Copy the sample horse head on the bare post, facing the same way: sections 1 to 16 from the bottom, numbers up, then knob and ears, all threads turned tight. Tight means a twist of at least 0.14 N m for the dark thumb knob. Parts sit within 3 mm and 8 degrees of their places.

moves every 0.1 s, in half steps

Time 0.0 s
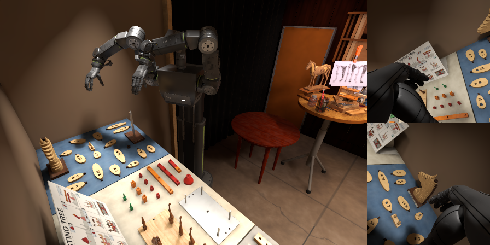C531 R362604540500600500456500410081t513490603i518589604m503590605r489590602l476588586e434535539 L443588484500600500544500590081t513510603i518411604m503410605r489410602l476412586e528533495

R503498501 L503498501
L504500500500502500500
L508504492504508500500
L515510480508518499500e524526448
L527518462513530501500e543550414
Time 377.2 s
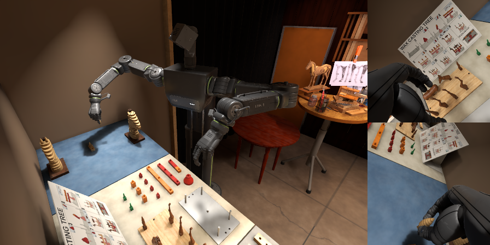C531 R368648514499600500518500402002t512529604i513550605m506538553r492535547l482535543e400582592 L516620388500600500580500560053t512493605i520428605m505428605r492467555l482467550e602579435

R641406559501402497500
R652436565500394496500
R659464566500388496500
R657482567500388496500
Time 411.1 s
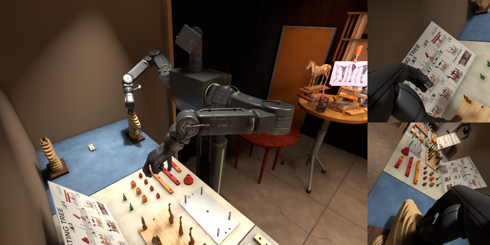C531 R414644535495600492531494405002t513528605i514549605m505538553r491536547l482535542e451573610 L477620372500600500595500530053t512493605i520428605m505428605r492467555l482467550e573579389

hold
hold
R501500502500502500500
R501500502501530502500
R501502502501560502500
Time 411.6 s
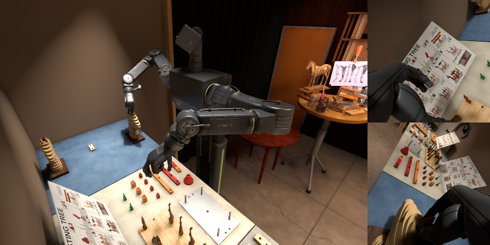C531 R413644535495600492527494404002t513528605i514549605m505538553r491536547l482535542e452573610 L477620372500600500595500530053t512493605i520428605m505428605r492467555l482467550e573579389

R503502503499560503500
R503504503499540503500
R503508501
R501510502
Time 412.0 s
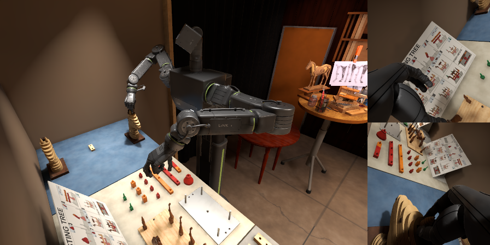C531 R414644535492599494501494400002t513528605i514549605m505538553r491536547l482535542e457568610 L477620372500600500595500530053t512493605i520428605m505428605r492467555l482467550e573579389

hold
R501496502
Rt500509497
hold
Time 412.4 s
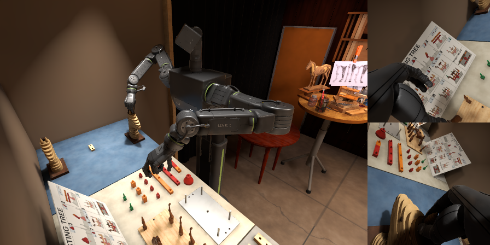C531 R413645535492599494501494400000t514532604i514546604m505538553r491536547l482535542e457568610 L477620372500600500595500530053t512493605i520428605m505428605r492467555l482467550e573579389

hold
hold
hold
R501478502t500504499i500497499
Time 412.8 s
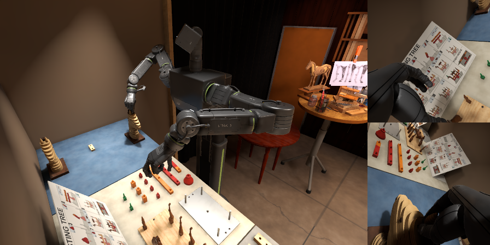C531 R413645535492599494501494400000t513532604i514546604m505538553r491536547l482535542e457568610 L477620372500600500595500530053t512493605i520428605m505428605r492467555l482467550e573579389

R501456502t500503499i500498499m500500501r500500501l500499501
R503440501m500500502r500500502l500499502
R503440501
R503456501t501504499i501495499
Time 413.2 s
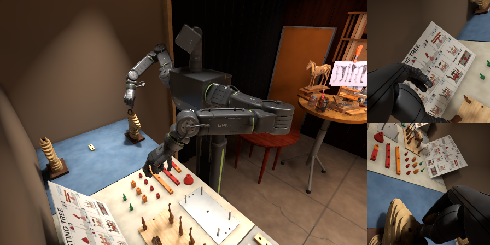C531 R413637535492599494501494400000t513531604i514547604m506538554r491536549l481534544e461566611 L477620372500600500595500530053t512493605i520428605m505428605r492467555l482467550e573579389

Rt501505498i501494498
Rt501504499i501495499r500500499
Rt500503499i500497499r500499500
Rm500499501
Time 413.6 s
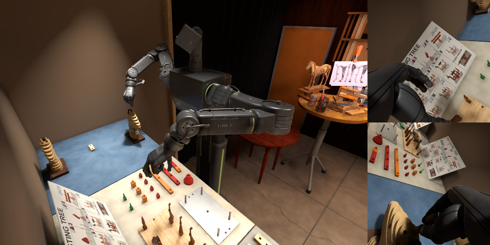C531 R413634535492599494501494400000t513531604i514546605m506538555r491535549l481534544e462566611 L477620372500600500595500530053t512493605i520428605m505428605r492467555l482467550e573579389

Rr500500501l501500501
B499498504
B496492517
B492484535
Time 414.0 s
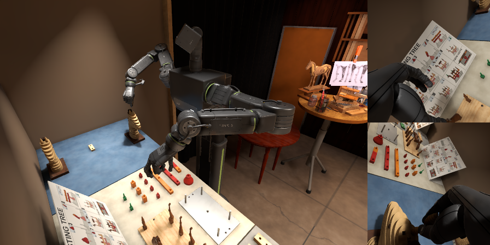C531 R413634534492599494503494400000t513531604i514547605m506537556r491535550l482534545e460566611 L479620372500600500595500532053t512493605i520428605m505428605r492467555l482467550e575579391

B489477551
B487471562
B486468567
B486468567
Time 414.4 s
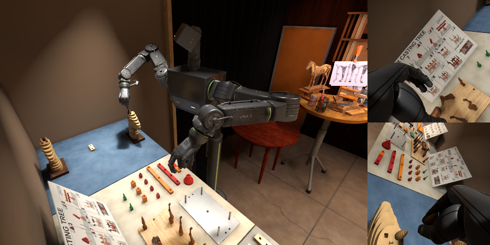C531 R407634527493599492519494402000t513531604i514547605m506537556r491535550l482534545e441566611 L499620379500600500588500547053t512493605i520428605m505428605r492467555l482467550e591579413

B487472560
B490478548
B493486532
R505498496500500500500
